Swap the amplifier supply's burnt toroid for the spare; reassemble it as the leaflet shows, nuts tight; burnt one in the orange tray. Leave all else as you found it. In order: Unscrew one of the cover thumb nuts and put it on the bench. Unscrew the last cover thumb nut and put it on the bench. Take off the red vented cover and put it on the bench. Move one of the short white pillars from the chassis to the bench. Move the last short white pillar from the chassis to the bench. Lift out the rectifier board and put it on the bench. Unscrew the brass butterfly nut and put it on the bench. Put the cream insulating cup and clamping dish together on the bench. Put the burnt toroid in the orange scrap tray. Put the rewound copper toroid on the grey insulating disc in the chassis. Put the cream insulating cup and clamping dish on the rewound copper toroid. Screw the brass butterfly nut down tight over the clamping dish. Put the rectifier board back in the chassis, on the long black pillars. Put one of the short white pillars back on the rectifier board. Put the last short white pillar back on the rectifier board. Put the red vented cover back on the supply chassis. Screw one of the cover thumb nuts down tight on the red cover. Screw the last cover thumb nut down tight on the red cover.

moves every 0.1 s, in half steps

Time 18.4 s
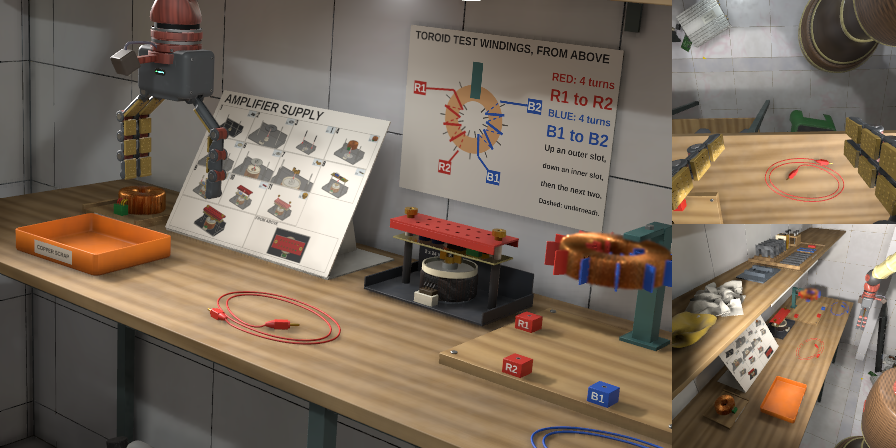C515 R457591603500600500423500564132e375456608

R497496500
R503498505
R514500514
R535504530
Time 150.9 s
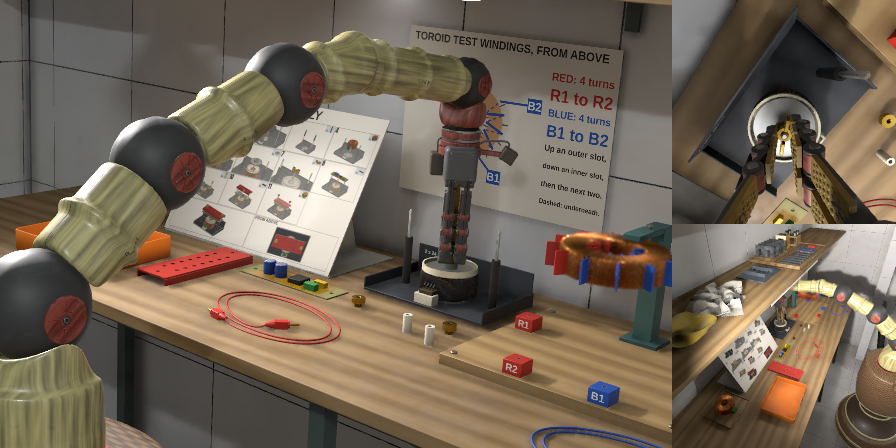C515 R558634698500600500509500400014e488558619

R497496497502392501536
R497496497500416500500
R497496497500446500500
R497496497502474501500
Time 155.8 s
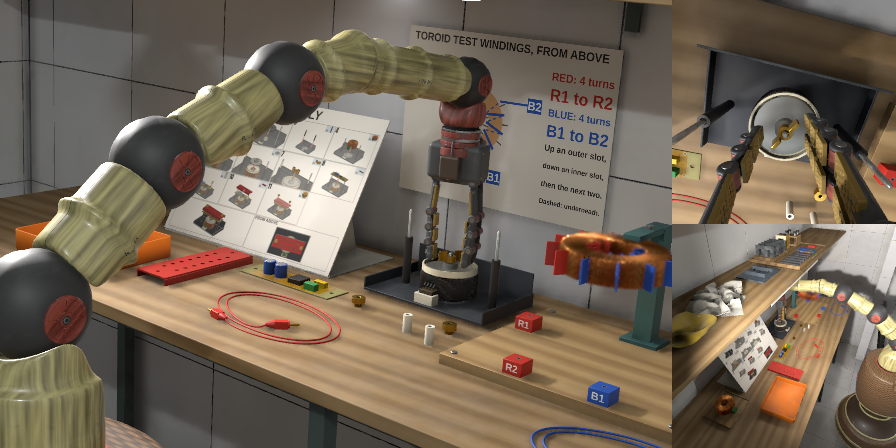C515 R558634698500600500589500454049e488557618

R500496497500510500460
hold
hold
hold
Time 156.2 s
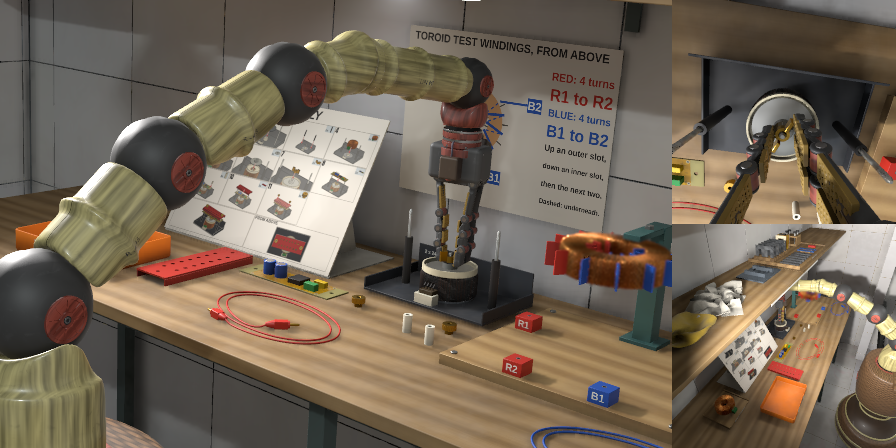C515 R559634698500600500587500450020e488557618

hold
hold
R498494496500454500500
R498494496500408500500
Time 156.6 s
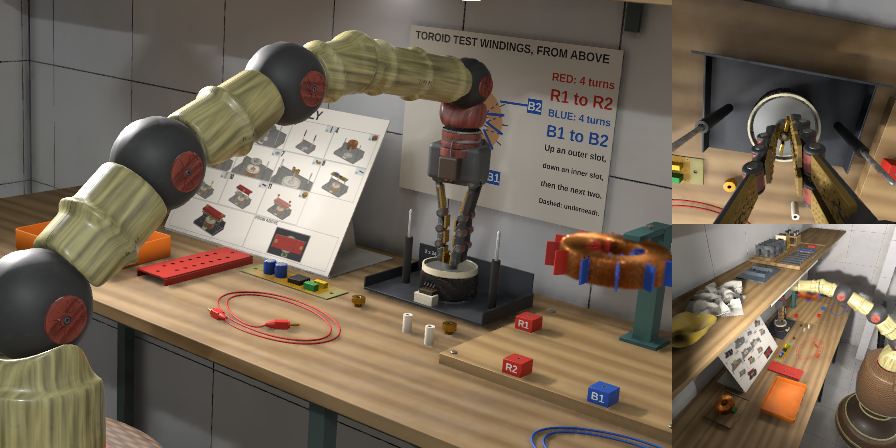C515 R558634698500600500591500459015e488557618

R498494496500386500500
R498494496500386500500
R498494496502384501500
R498494496502384501500
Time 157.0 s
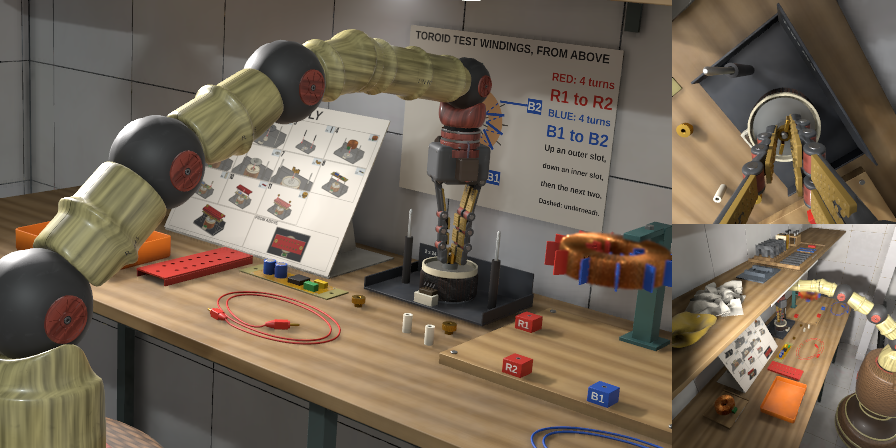C515 R558634698500600500596500528014e488557618

R498494496500384500500
R498494496500384500500
R498494496499384502500
R498494496499384502500
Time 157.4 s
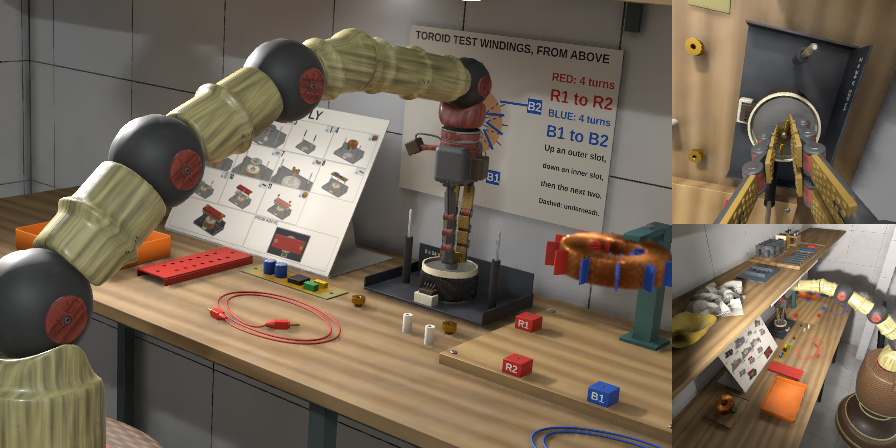C515 R558634698501600500535500594014e488556618

R498494496499384502500
R498494496499384502500
R498494496499386502500
R498494496499386502500
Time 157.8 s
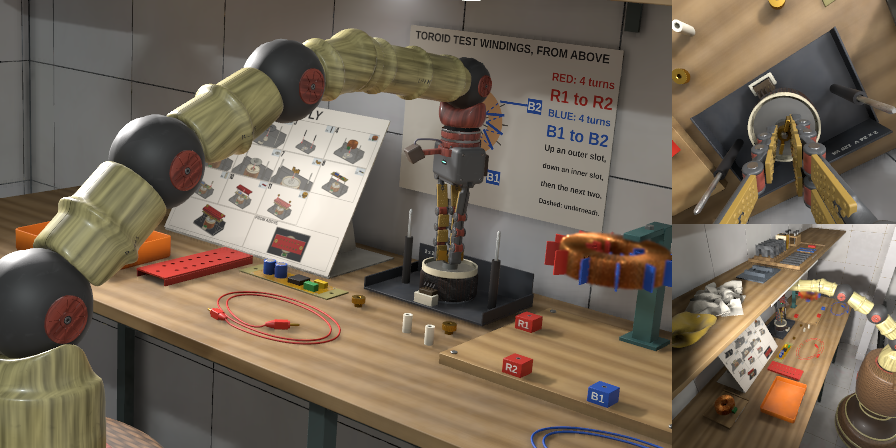C515 R558634698501600500456500590014e488556618

R498494496499384502500
R498494496499384502500
R498494496499384502500
R498494496499384502500
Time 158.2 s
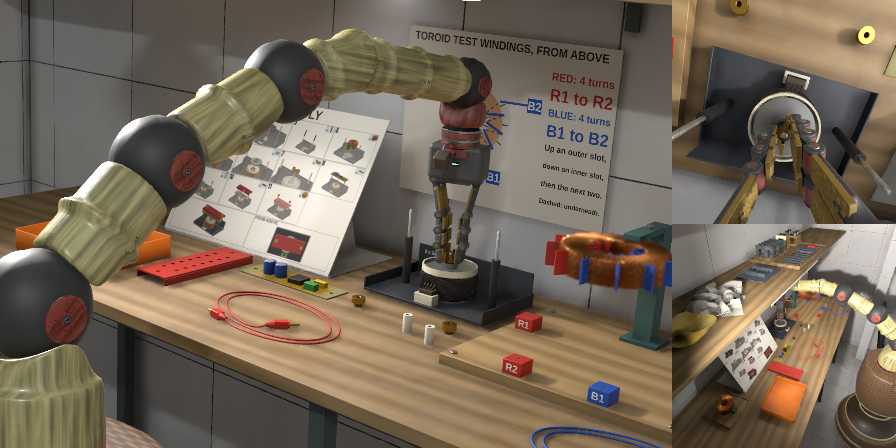C515 R558634698500600500404500529014e488557618

R498494496499384502500
R498494496499384502500
R498494496500384500500
R498494496500384500500
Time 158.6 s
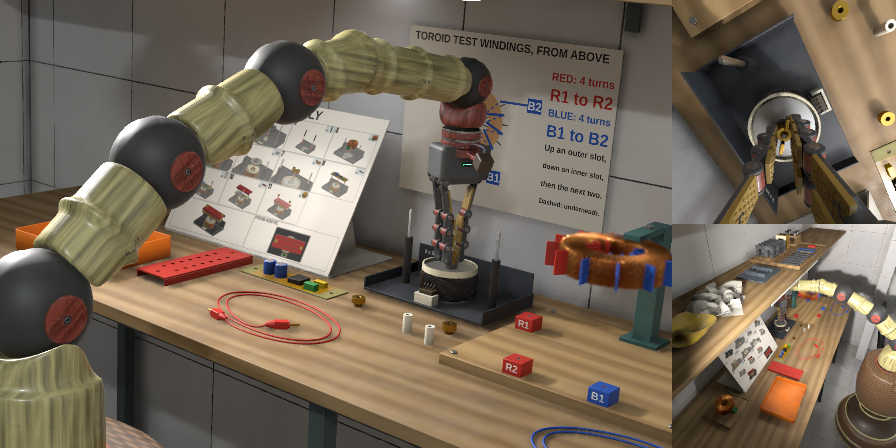C515 R558634698500600500413500450014e488557618

R498494496499386502500
R498494496499386502500
R498494496500384500500
R498494496500384500500
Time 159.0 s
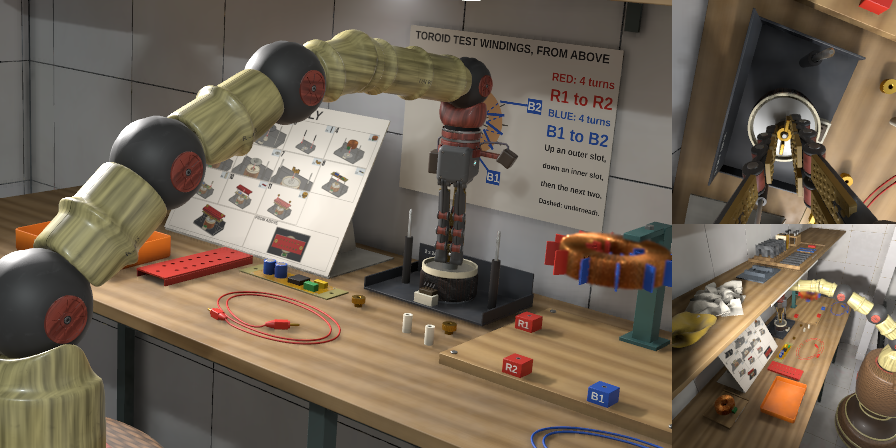C515 R558634698500600500477500403014e488557618

R498494496500384500500
R498494496500388500535
R498494496500414500500
R498494496500444500500
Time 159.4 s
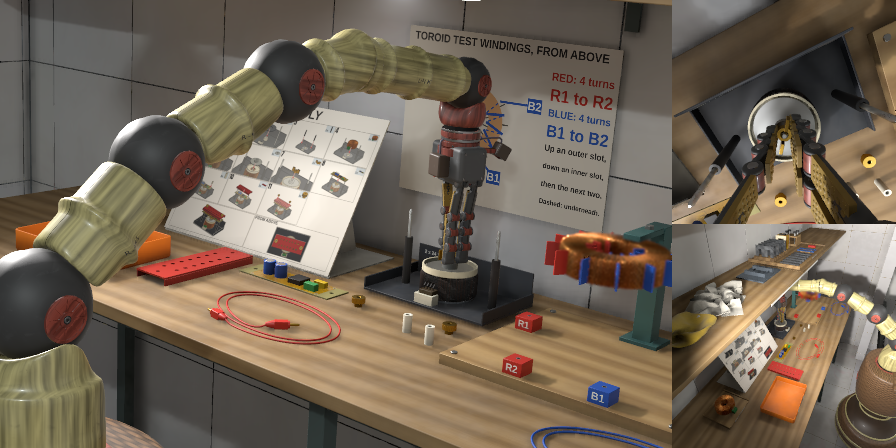C515 R558634698500600500549500413014e488557618

R498494496500474500500
R500494497
hold
R500500497500500500500
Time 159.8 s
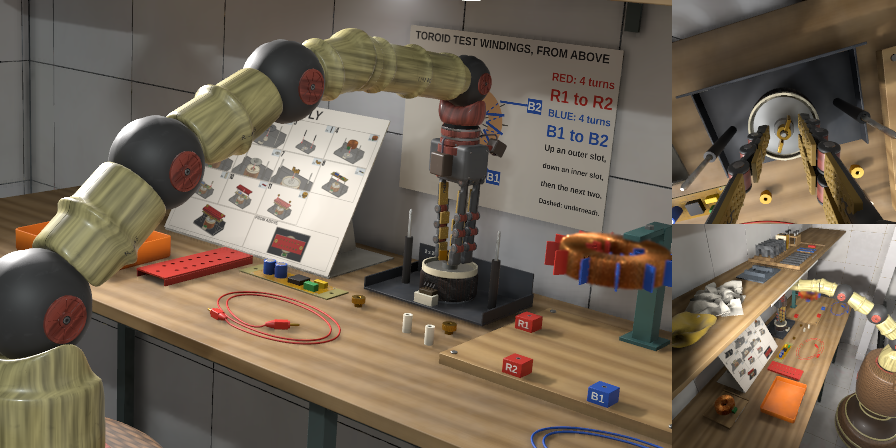C515 R558633698500600500559500419039e488557618

hold
hold
hold
hold
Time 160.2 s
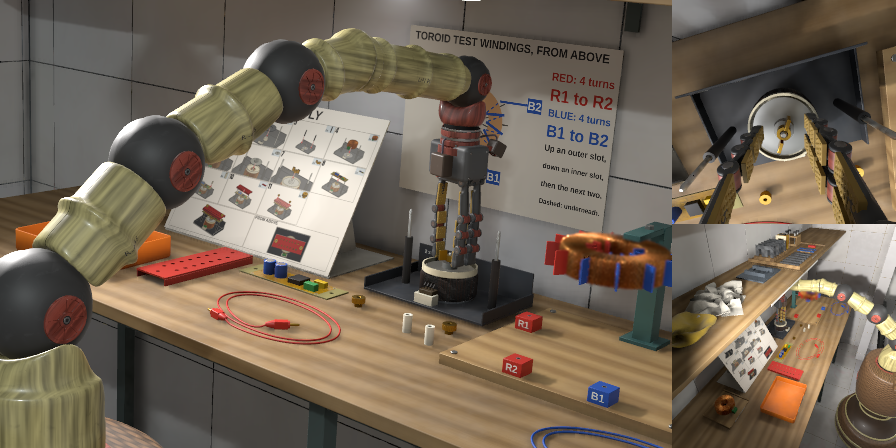C515 R558633698501600500559500419050e488557618

R500498497500546500500
R500498497500590500500
R500496497500614500500
R500496497500616500500
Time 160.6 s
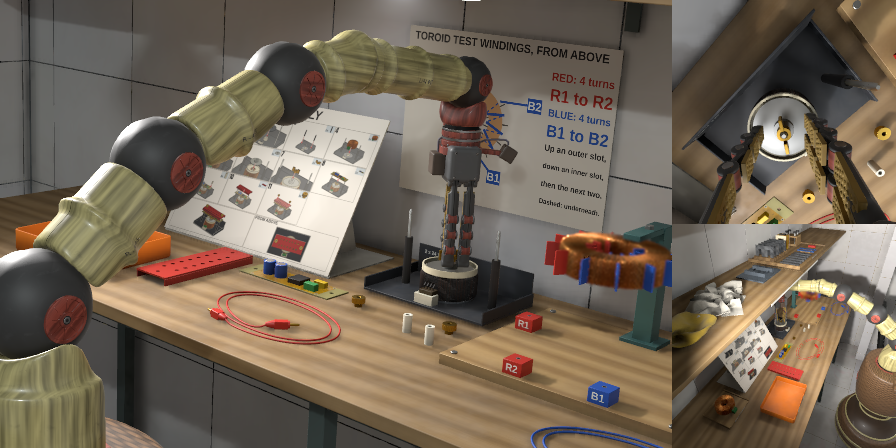C515 R558633698500600500502500400050e488557618

R500496497501616498500
R500498497501614498500
R498496496501614498500
R498496496500616500500
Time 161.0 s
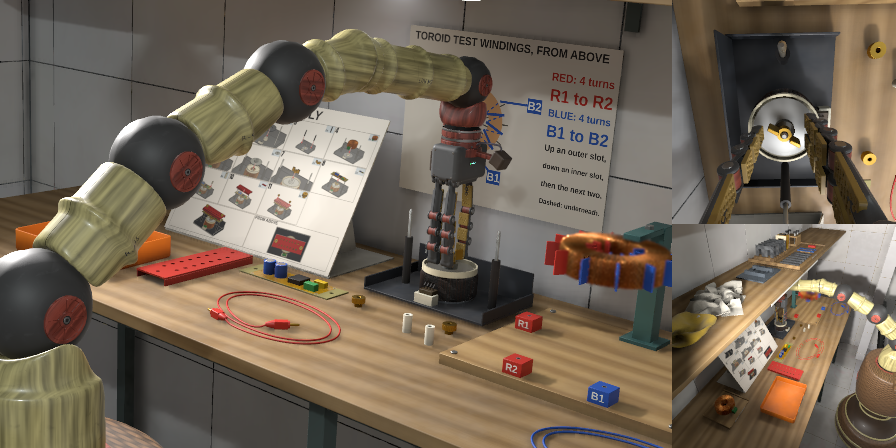C515 R558633698500600500429500430050e488557618

R498496496500616500500
R500498497500616500500
R500496497500614500500
R498496496500614500500
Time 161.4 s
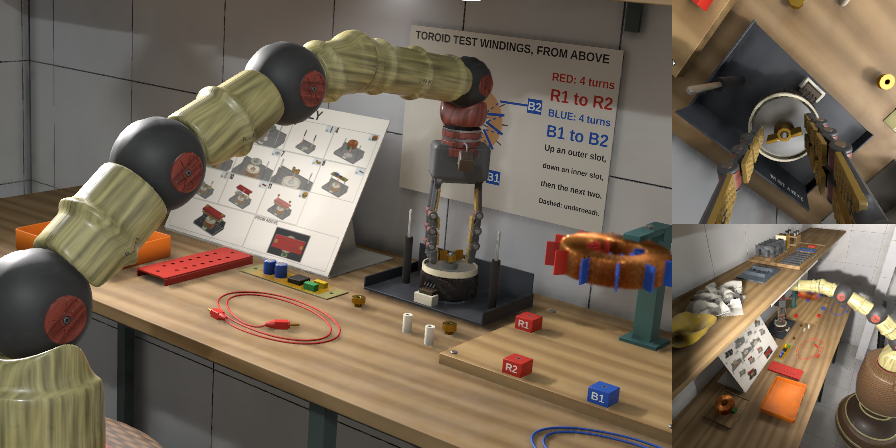C515 R558633698500600500400500504050e488557618

R498496496500616500500
R498496496501616498500
R500496497501614498500
R498496496500614500500
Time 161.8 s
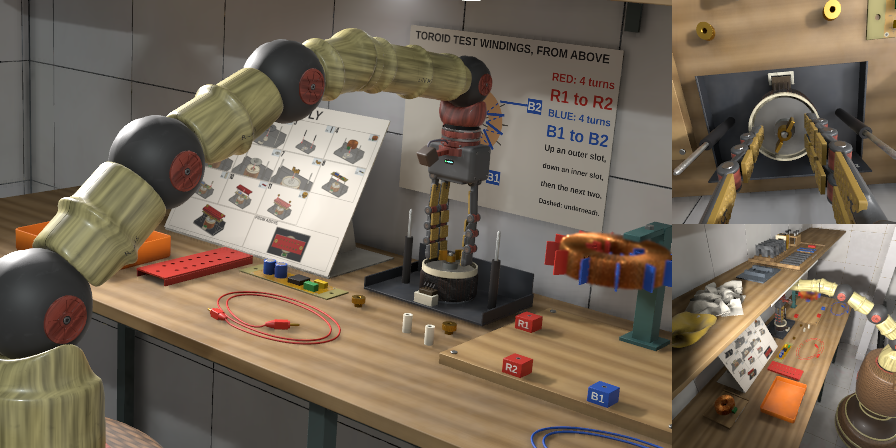C515 R558633698501600500434500576050e488557618

R498498496500616500500
R498498496500616500500
R498496496500616500500
R498496496500614500500
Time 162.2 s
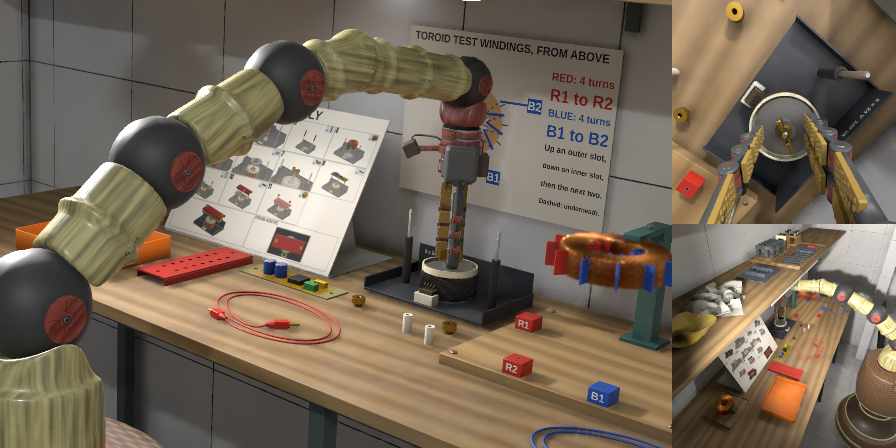C515 R558633697500600500501500600050e488557618

R498496496501614498500
R498496499501616498500
R497496497500616500500
R497498497500614500500
